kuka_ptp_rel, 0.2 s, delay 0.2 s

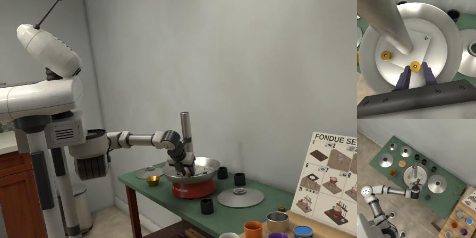R joints -94 89 90 134 125 93 -92, 622 254 118, 34 45 -83, 80 -60 0, 31. Torso joints 565. Base. Camera 343 -1229 652, 17 97 -19, 97 -20 -11

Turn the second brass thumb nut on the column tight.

PTP_REL {A1 -1.11, A2 -0.02, A3 -0.04, A4 2.85, A5 -0.03, A6 1.04, A7 -1.39}
GRIP(30.0)
